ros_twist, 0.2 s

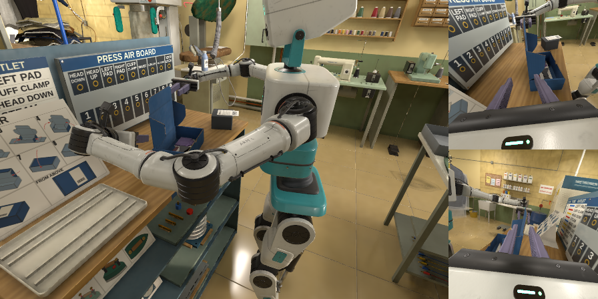R 540 -158 226, 2 100 -1, 100 -2 5, 31. L 562 168 155, 6 -90 -42, -100 -7 0, 60. Base. Camera 142 832 525, 14 -86 -49, -98 -18 3

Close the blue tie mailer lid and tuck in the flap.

right_twist: {linear: {x: 0.000, y: 0.006, z: 0.005}, angular: {x: 0.03, y: 0.16, z: -0.03}}
right_gripper: {position: 0.031}
left_twist: {linear: {x: 0.000, y: 0.000, z: 0.000}, angular: {x: 0.00, y: 0.00, z: 0.00}}
left_gripper: {position: 0.060}
cmd_vel: {linear: {x: 0.000, y: 0.000}, angular: {z: 0.00}}
